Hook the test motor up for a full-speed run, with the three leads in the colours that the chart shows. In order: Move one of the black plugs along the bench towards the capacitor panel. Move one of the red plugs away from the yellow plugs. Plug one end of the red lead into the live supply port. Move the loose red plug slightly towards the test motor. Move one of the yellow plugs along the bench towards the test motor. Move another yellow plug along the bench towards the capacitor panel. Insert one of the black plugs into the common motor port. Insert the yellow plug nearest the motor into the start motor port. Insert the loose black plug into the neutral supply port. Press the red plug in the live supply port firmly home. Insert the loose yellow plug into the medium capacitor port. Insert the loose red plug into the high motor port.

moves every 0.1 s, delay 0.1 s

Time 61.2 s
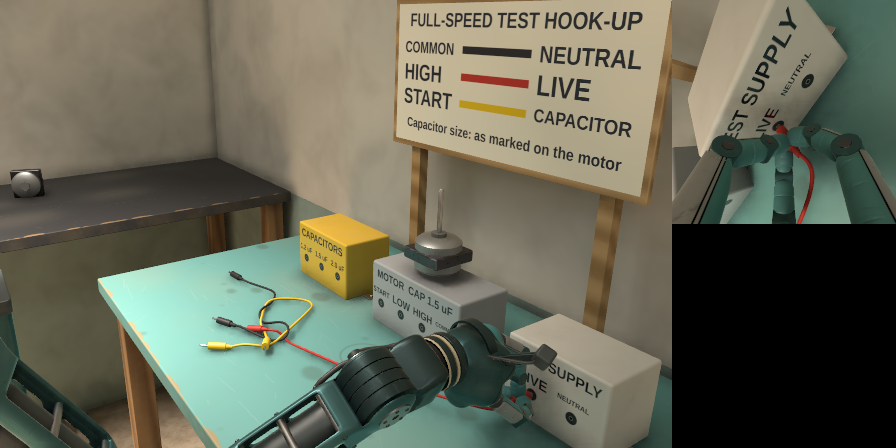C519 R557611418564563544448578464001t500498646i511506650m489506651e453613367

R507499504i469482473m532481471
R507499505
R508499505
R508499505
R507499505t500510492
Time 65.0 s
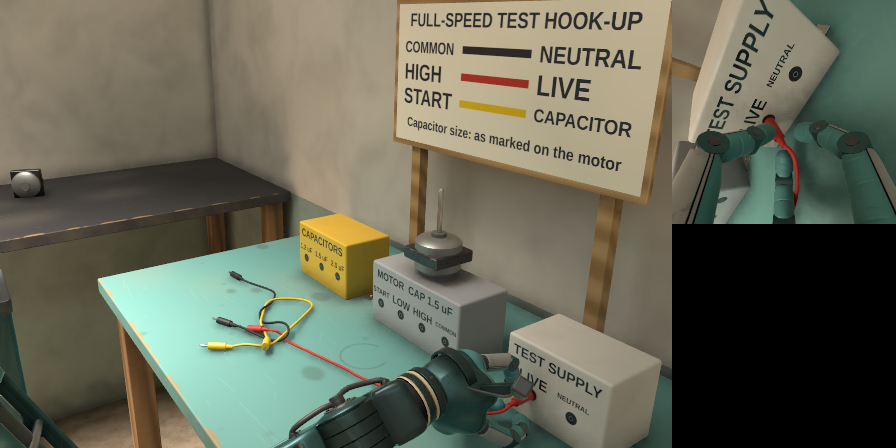C519 R555615416572550548458587473022t500482653i517510652m483510652e445618365

Ri496498500m504498500
Ri496498500m504498500
Ri496497500m504497500
Ri496497500m505497500
Ri496497500m505497500
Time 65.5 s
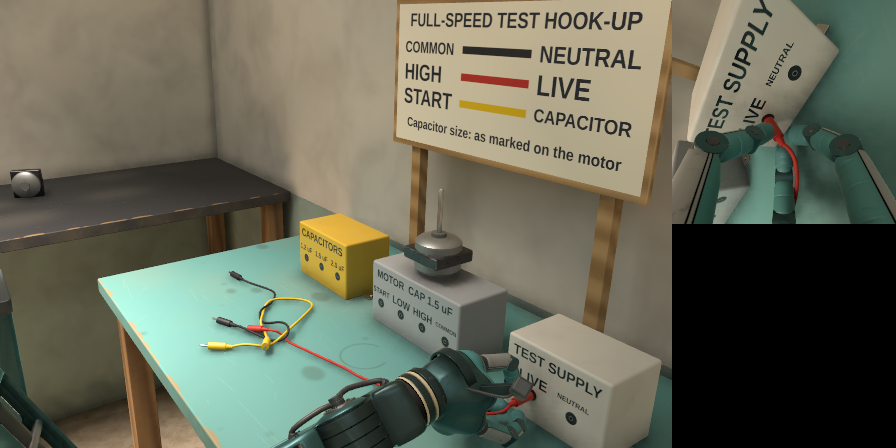C519 R555615416572550548458587473015t500480653i511507653m488507653e445618365

Ri495497500m505497500
Ri495497500m505497500
Ri495497500m505497500
Rt500501500i498499499m502499499
Rt500513495i485491490m515491490
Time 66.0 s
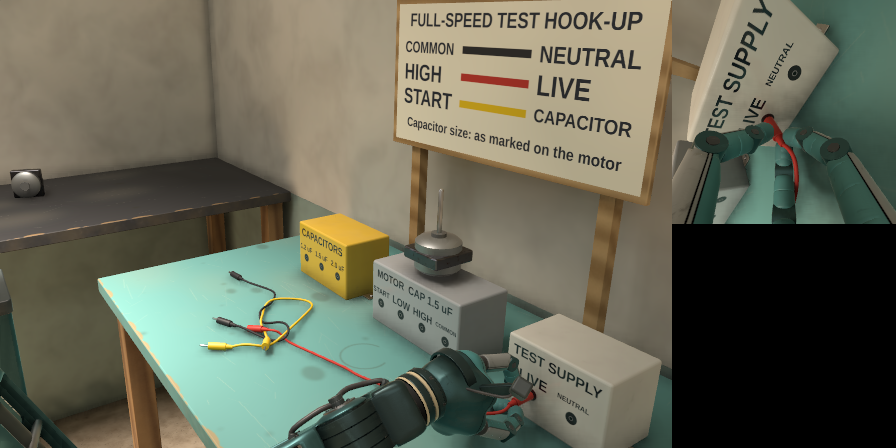C519 R555615416572550548458587473007t500480653i506504654m493504654e445618365

Rt500524488i473484477m528484477
Rt500531481i466480466m535480466
Rt500530482i467481468
R502501501
R503500502m533481468
